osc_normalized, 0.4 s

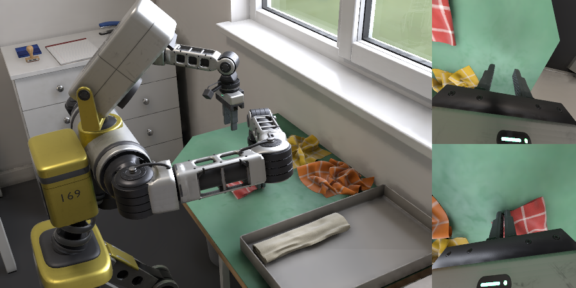R 462 -13 21, 0 0 -100, -100 5 0, 5. L 499 243 92, 0 0 -100, 1 100 0, 40. Base. Camera -151 -1078 875, 35 79 -50, 90 -44 -5

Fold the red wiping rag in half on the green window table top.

[-0.001, -0.013, -0.006, 0.000, 0.000, 0.000, 0.73, 0.000, 0.000, 0.000, 0.000, 0.000, 0.000, 0.28, 0.000, 0.000, 0.000]
